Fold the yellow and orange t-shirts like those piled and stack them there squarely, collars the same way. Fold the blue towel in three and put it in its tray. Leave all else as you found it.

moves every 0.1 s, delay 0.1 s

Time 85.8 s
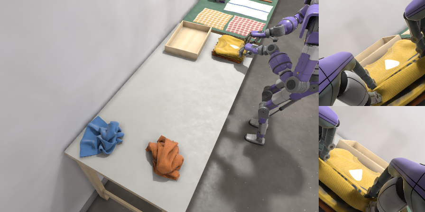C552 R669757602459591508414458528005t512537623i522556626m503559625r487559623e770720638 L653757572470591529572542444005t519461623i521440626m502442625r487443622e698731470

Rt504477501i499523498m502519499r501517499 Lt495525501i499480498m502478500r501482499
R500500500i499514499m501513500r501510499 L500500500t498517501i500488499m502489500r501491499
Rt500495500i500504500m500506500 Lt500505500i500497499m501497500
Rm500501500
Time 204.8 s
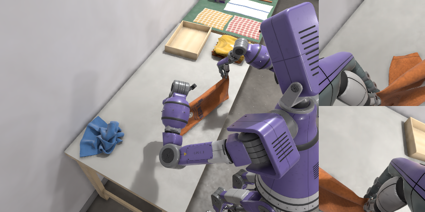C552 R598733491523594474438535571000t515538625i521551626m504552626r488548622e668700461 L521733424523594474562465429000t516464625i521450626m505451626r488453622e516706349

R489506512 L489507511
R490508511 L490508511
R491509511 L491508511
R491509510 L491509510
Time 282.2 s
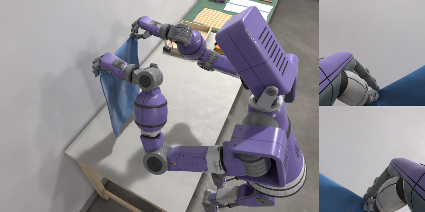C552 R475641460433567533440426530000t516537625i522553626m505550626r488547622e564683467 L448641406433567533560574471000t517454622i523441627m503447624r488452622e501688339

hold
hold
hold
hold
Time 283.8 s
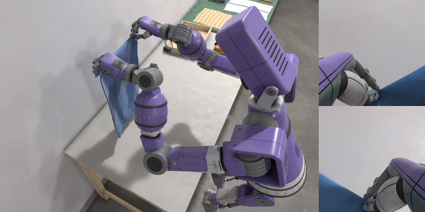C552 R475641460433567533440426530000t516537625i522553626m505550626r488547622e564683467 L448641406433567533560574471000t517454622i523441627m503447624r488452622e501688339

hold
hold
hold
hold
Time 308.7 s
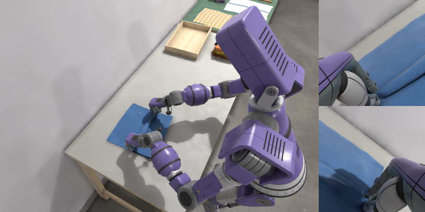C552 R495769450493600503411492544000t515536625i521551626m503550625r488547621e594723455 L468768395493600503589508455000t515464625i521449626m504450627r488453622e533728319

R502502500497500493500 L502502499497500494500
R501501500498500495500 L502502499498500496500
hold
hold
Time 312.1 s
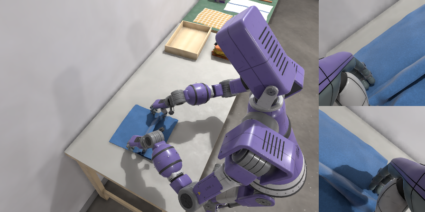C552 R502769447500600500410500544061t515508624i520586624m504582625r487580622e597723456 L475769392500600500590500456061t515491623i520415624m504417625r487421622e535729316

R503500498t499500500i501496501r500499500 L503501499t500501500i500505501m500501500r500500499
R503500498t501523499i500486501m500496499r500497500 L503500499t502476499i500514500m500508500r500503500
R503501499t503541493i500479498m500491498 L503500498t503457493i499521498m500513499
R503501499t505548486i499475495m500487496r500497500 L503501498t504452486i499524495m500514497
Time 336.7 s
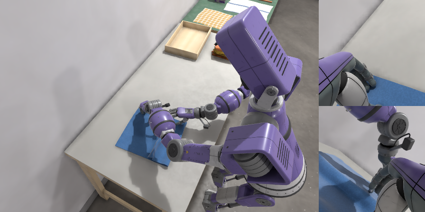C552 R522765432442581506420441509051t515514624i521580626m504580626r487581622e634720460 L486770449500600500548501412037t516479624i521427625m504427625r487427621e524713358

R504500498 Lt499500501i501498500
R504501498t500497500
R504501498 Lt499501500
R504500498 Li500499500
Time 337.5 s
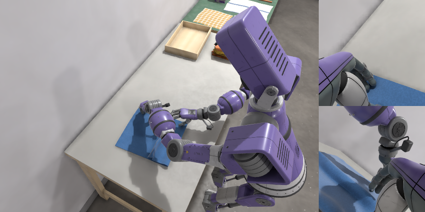C552 R525765430442581506420441508051t515514624i521580626m504580626r487581622e637720459 L486770449500600500548500412038t515479625i521427625m504427625r487427621e524713358

hold
Rt500496500 Lt499501499i499499500
R500500500 L500502498
R499495499 L499498497m500498501
R498490497 L498493495i500500501e494497493
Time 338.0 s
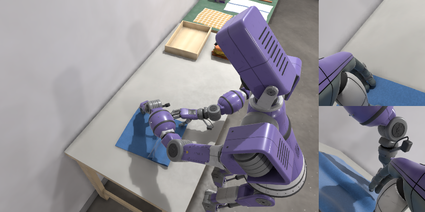C552 R525764430442581506420441508053t515512625i521580626m504580626r487581622e637720460 L486769449500600500548500412039t514480624i520426625m504426625r487427621e524713358

R495489492 L495491492t501495500i500503500m500501500r500504500e492498490
R493491487t500501500 L493491487t501487498i500507499m500504499e493500486
R489495480t500503500 L491495479t501500501i500501500m500502500r500499500e493503480
R484495475 L488496474
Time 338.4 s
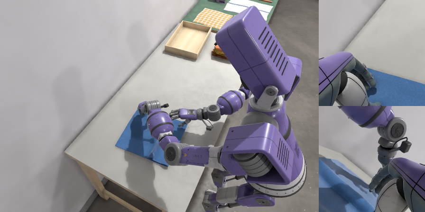C552 R522760424441581506420441509053t515511625i521580626m504580626r487581622e633722458 L483766443499600500548500412028t515472623i520430625m504428625r487430621e520713352

R481498470e477518483 L486499468t500507501m500499500
R479498468e474518480 L484498466
R479499468e475517477 L485499467
R480499468e476515475 L485499468
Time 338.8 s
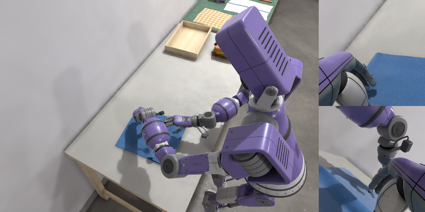C552 R513759411441581507420441509052t515513625i521580626m504580626r487581622e623730450 L476765429500600500548500412037t515479624i521428626m504427625r487427621e517714339

R480500468e476514474 L485501467
R480500469e476512474 L486501468
R480501468e476510473 L487502469
R479501469e476508473 L486501469
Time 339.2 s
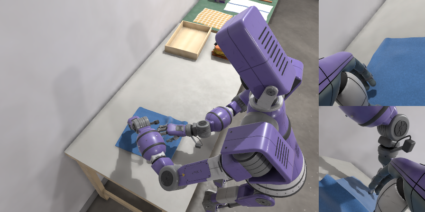C552 R504759397442581507420441509052t515513625i521580626m504580626r487581622e612735438 L470765415500600500548500412037t515479624i521428626m504427625r487427621e515714327

R480502470e478506473 L486502470
R482503473e480504475 L488504473
R485504479e484502481 L491505479
R489506485e488502486 L493507484
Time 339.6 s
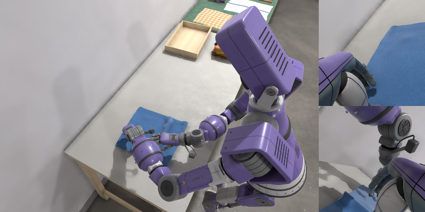C552 R496760386442581507420441509052t515513625i521580626m504580626r487581622e604737428 L465767403500600500548500412037t515479624i521428626m504427625r487427621e515713319

R493509492e493501490 L495510490
R496511496e497500494 L497511495
R498508498e499500497 L499507498
hold
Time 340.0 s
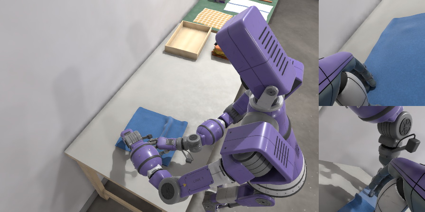C552 R494764383441581506420441508052t515513625i521580626m504580626r487581622e602737425 L463770401500600500548500412037t515479624i521428626m504427625r487427621e515713318

hold
Li501499499
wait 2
R500501501 Lt499501501
R500502500t501499500 L501503500i500499501
R501502499t501499499
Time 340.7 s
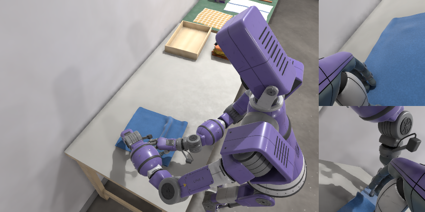C552 R494764383442581506420441508051t515514625i521580626m504580626r487581622e602737425 L463770401500600500548500412037t515479624i521427625m504427625r487427621e515713318

R503501498 Lm500500501
R504500498
R505500498
R505501498
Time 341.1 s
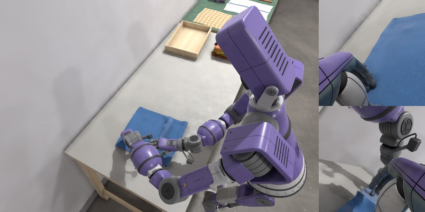C552 R495764383442581506420441509051t515514624i521580626m504580626r487581622e603738425 L463770401500600500548500412037t515479625i521427625m504427626r487427621e515713318

R504500498t500498501
R504500498t500497501 Lt499501500m500499500
R504500497
R504500497 Li499499500
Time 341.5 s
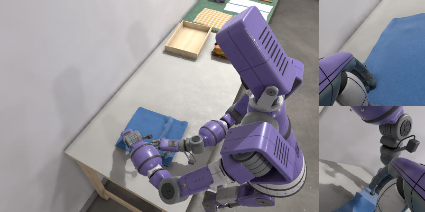C552 R497765382442581506420441508050t515514624i521580626m504580626r487581622e605738424 L463770401500600500548500412037t515479625i521427625m504427626r487427621e515713318

R504500497t500497500
R505501498t500497500 Lt500502499
R505501498
R505501498t500496500 Li500499500
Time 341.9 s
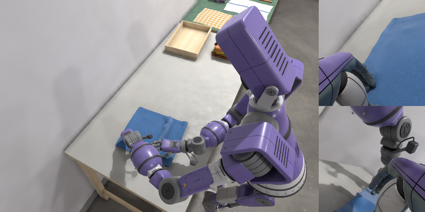C552 R500765380441581506420441508051t515514624i521580626m504580626r487581622e606738424 L463770401500600500548500412038t515480624i520427625m504427625r487427621e515713318

R504500498
R504500498
R504501498 Lt500500501
R505501498 Li501499501
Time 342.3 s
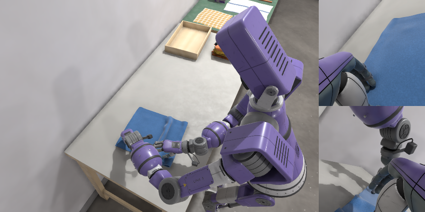C552 R501764380441581506420441508051t515513624i521580626m504580626r487581622e608738423 L463770401499600500548500412039t515480624i520427625m504427625r487427621e515713318

R505501498
hold
R500500499
Li500499500
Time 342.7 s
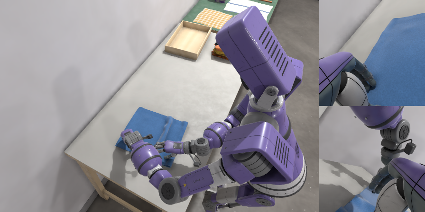C552 R503765379442581506420441508051t514514624i521580626m504580626r487581622e609738423 L463770401499600500548500412038t515480624i521427626m504427625r487427621e515713318

Rt501496500
R500500500t501501500i500497500m500496500r500497500 Lm500499500
R500497501500501498500t501508500i500495500m500494500r500495500
R500493502499502496500t501510500i500495500r500495500 Lt499500500i500499499
R500489504499504494500t500504500i500494500m500494500r500495500e494499500
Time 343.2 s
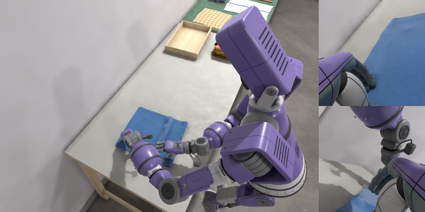C552 R503763379444583507418444510041t515520624i521576626m504575626r487576622e608738423 L463770401500600500548500412038t515480624i521427626m504427625r487427621e515713318

R501488507499505492500t500503500i500494500m500495500r500495500
R501490509498505490500t500503499i500497499m500498499r500492500
R502493511497505488500t501518496i500490498m500495498r500493500
R503495513497505487500t500499500i500499500m500499500r500499500
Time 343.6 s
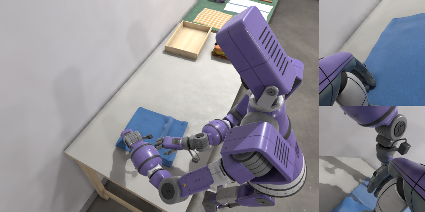C552 R504759383457590508412456518028t515527623i521569625m504570625r487568622e605738422 L463770401500600500548500412038t515480624i521426625m504427625r487427621e515713318

R505497515497506487500t501509498i500493499m500496499 Li500500501
R505498516497506487500t499492502i500504501m500502501
R505498516497505487500
R505498518497506486500
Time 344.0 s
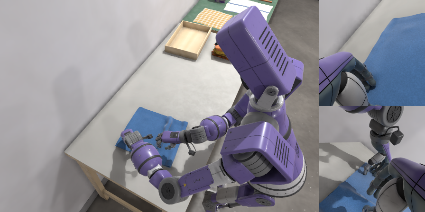C552 R508758391478597505407478528029t515525624i521569625m504570625r487570622e603738422 L463770401500600500548500412038t515480624i521427626m504427625r487427621e515713318

R506499518497506486500
R506499518497505487500e490498503
R505500518496505488500e490498505
R505502520496505489500e492498506 Lt500499500
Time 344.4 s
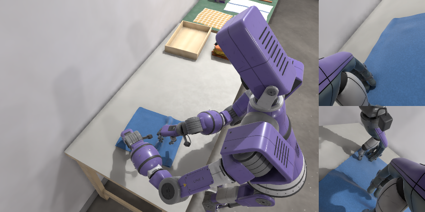C552 R511758397495600501407495535031t515524624i521570625m504570625r487570622e599737423 L463770401500600500548500412038t515480624i521427626m504427625r487427621e515713318

R505504520496504489500e492496512
R504506518496503489500e489494518 Lm500499501
R501508516497503490500e488493520 Li501500500
R497512512498502494500e491494518 Lm500500501
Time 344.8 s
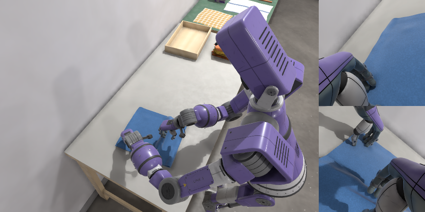C552 R513761406512599495409513540031t515523624i521570625m504570625r487570622e594735429 L463770401500600500548500412038t515479624i521427626m504427626r487427621e515713318

R493515509e496496511
R491515507e497498505
R490512505 Li500499500
R492509504 Lm500499500
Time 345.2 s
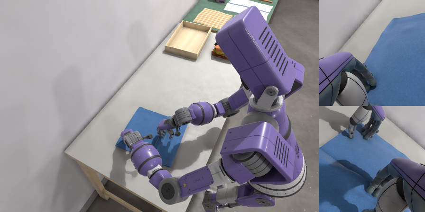C552 R510767408513599494410514540031t515523624i521570625m504570625r487570622e593734432 L463770401499600500548500412038t515479624i522427626m504427626r487427621e515713318

R495507502
Li499499500
hold
Ri500501500
hold
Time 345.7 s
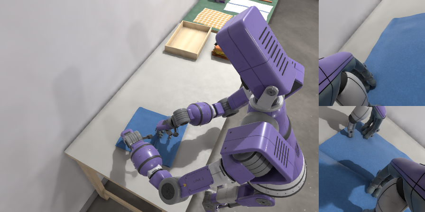C552 R509768409512599494410514540031t515523624i521569625m504570625r487570622e592734432 L463770401499600500548500412038t515479624i521427625m504427625r487427621e515713318

L500503500t500497500i500503500m500503500r500503500
R499495501 L500500500500499499500t501491498i500505499m500503499r500506500
R499489501i500502500 L500497500500498499500t502475493i500514497m500507498
R497486502i500501500 L499493500500496500500t504463486i500521494m500511497r500504500
R495485505500500501500 L498490500500494501500t503474490i500515496r500503500
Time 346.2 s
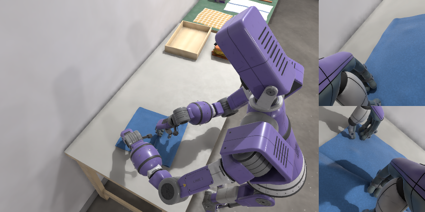C552 R508764409513599494410514540032t515523624i521571625m504570625r487570622e591733433 L463768401500600500551500414004t517456618i521441622m504434624r487432621e515713318

R491488512e491492513 L496491501500492500500t498520506i500490503m500496502r500497500
R491492514501500501500i500499500e491491517 L496495501500492500500i500488503
R495497508
R499500502 L500500500
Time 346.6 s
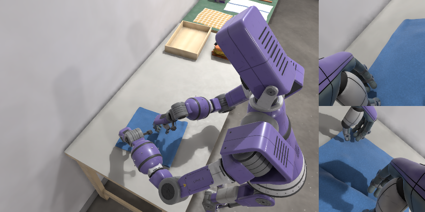C552 R505761413511599495409512541032t515523624i521570625m504570625r487570622e588730437 L462766401500600500559500419028t515473624i521431625m504431625r487430621e515713318

hold
R499500501i500501500r500501500 Lt500502500i500499500m500499500
R497499505 L499500500500498500500t500501500
R494498510500500501500 L497499500500497500500
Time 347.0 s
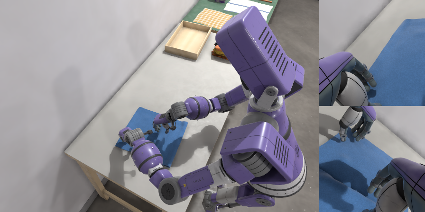C552 R505760414511599495409512541032t515523624i521570625m504570625r487571622e588730438 L462765401500600500560500420032t515477624i521430625m504430626r487429621e515713318

R490497515 L496498500500495500500
R487497520501500501500 L495497500500493500500
R484497523501500502500 L494497500500493500500
R483497525 L494498500500492500500
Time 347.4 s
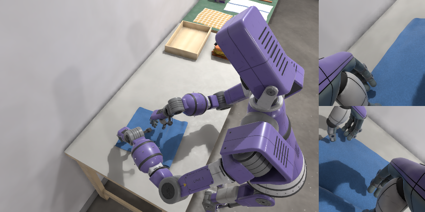C552 R499759422509600496409510541032t515523624i521571625m504570625r487571622e586728441 L459764401500600500567500426033t515477624i521430625m504429626r487429621e515714319

R483498525501500502500 L493498500500492500500
R483499525501500502500 L494499501500492500500
R482500525501500502500 L493499501500492500500
R481501526501500503500 L493500501500491500500
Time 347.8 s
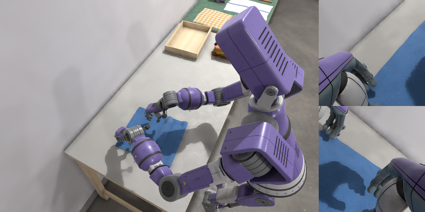C552 R492759433507600497409507541032t515523624i521571625m504570625r487571622e582725444 L457764401500600500575500434033t515477624i521430625m504429626r487429621e516714322

R481502527501500503500 L493500501500491500500
R481503527501500503500 L493501501499491500500
R481504527 L493502501499491500500
R481506526501501502500 L494502501500491501500
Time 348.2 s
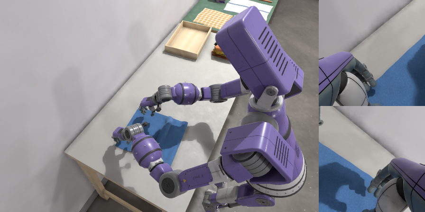C552 R483760445504600499409504541032t515523624i521571625m504570625r487571622e578721447 L454764402500600500584500445033t515477624i521430625m504429626r487429621e516715326

R482507523501500503500 L494502500500491501500
R485509519501500503500 L495504501500492500500
R488511515 L496505501500494500500
R491513511 L497507500500495500500
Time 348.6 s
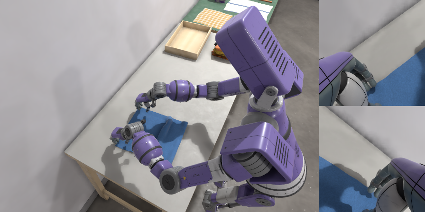C552 R477764454501600500409501541032t515523624i521571625m504570625r487571622e574718447 L451766402500600500590500456033t515477624i521430625m504429626r487429621e516715329

R494513506 L498508500500496500500
R497510503 L499507500
R499505501501500501500
hold
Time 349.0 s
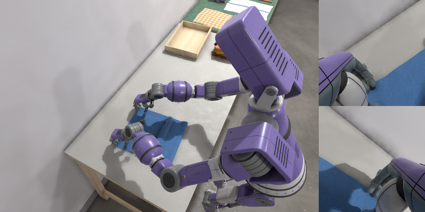C552 R475768456500600500409500541032t515523624i521571625m504570625r487571622e572717446 L451768402500600500591500459033t515477624i521430625m504429626r487429621e517716330

hold
R500502500 L500502500
R500504500 L500504500
R500504500 L501504500
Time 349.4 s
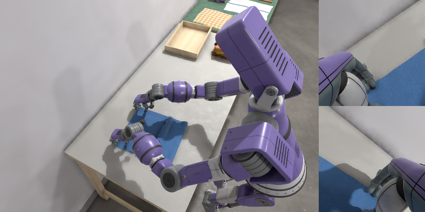C552 R475769456500600500409500541032t515523624i521571625m504570625r487571622e573718446 L451769402500600500591500459033t515477624i521430625m504429626r487429621e517716331

R500504500 L501504499
R500504500 L501504500
R501504500 L501504500
hold
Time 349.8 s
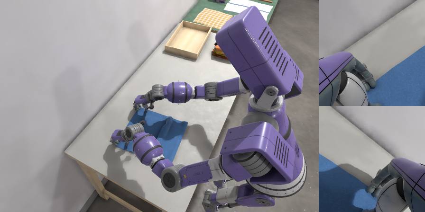C552 R475770456500600500409499541032t515523624i521571625m504570625r487571622e572718446 L451770402500600500591500459032t515477624i521429625m504429625r487429621e518716331

R500503500
hold
Rt501500500
Rt501503500i500498500m500497500r500496500 Lt500498500i500502500m500503500r500503500
Rt501505500i500496500m500495500r500494500 Lt500496500i500504500m500505500r500505500
Rm500495500 Lt500496500i500504500m500505500
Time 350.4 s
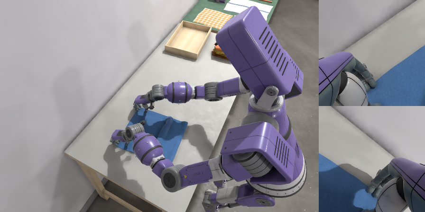C552 R475770456500600500409499541029t515525624i521569625m504568625r487568622e572718446 L451770402500600500591500459029t515475624i521431625m504432625r487432621e518716331

Rt500505500i500496500m500495500r500494500 Lt500496500i500504500m500505500r500505500
Rt500504500i500496500m500495500r500494500 Lt500496500i500504500m500505500r500505500
Rt500504500i500496500m500495500r500494500 Lt500496500i500504500m500505500r500505500
Rt500505500i500496500m500495500r500494500 Lt501496500i500504500m500505500r500505500
